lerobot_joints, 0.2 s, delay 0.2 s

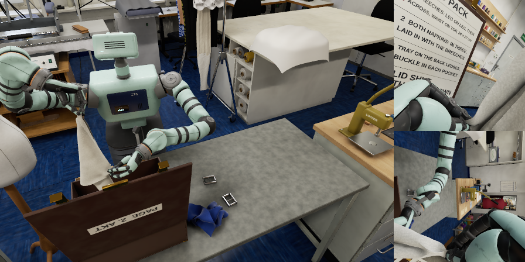R joints 113 58 -49 66 155 -103 -43, 551 -129 531, 57 23 -79, -37 93 0, 0, tips 16 38 103, 19 47 106, 5 37 102. L joints 70 35 -47 98 55 -37 115, 572 -88 293, -3 -97 -24, -100 3 0, 0, tips 10 -40 104, 18 -40 105, 3 -43 105. Torso joints 223. Base. Camera 1250 46 935, -77 20 -61, 27 96 -2
{"right_j1.pos": 113.4, "right_j2.pos": 58.1, "right_j3.pos": -48.9, "right_j4.pos": 65.5, "right_j5.pos": 154.8, "right_j6.pos": -103.4, "right_j7.pos": -43.2, "right_grip.pos": 0, "right_thumb_x.pos": 15.8, "right_thumb_y.pos": 37.7, "right_thumb_z.pos": 102.7, "right_index_x.pos": 18.6, "right_index_y.pos": 47.2, "right_index_z.pos": 106.4, "right_middle_x.pos": 5.3, "right_middle_y.pos": 36.7, "right_middle_z.pos": 101.6, "left_j1.pos": 69.7, "left_j2.pos": 35.3, "left_j3.pos": -46.8, "left_j4.pos": 98.1, "left_j5.pos": 55.0, "left_j6.pos": -37.0, "left_j7.pos": 115.2, "left_grip.pos": 0, "left_thumb_x.pos": 10.3, "left_thumb_y.pos": -39.7, "left_thumb_z.pos": 103.9, "left_index_x.pos": 18.4, "left_index_y.pos": -40.5, "left_index_z.pos": 105.0, "left_middle_x.pos": 3.1, "left_middle_y.pos": -42.7, "left_middle_z.pos": 105.2, "t1.pos": 222.9, "forward.pos": 0.0, "left.pos": 0.0, "turn_left.pos": 0.0}

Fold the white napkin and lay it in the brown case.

{"right_j1.pos": 113.4, "right_j2.pos": 58.1, "right_j3.pos": -48.9, "right_j4.pos": 65.6, "right_j5.pos": 154.8, "right_j6.pos": -103.4, "right_j7.pos": -43.2, "right_grip.pos": 0, "right_thumb_x.pos": 17.7, "right_thumb_y.pos": 68.3, "right_thumb_z.pos": 82.6, "right_index_x.pos": 15.6, "right_index_y.pos": 19.4, "right_index_z.pos": 91.1, "right_middle_x.pos": 3.9, "right_middle_y.pos": 32.2, "right_middle_z.pos": 98.8, "left_j1.pos": 69.7, "left_j2.pos": 35.3, "left_j3.pos": -46.9, "left_j4.pos": 98.1, "left_j5.pos": 55.0, "left_j6.pos": -37.0, "left_j7.pos": 115.2, "left_grip.pos": 0, "left_thumb_x.pos": 18.4, "left_thumb_y.pos": -74.5, "left_thumb_z.pos": 80.4, "left_index_x.pos": 13.8, "left_index_y.pos": -15.2, "left_index_z.pos": 89.7, "left_middle_x.pos": 4.1, "left_middle_y.pos": -29.3, "left_middle_z.pos": 97.1, "t1.pos": 222.9, "forward.pos": 0.0, "left.pos": 0.0, "turn_left.pos": 0.0}
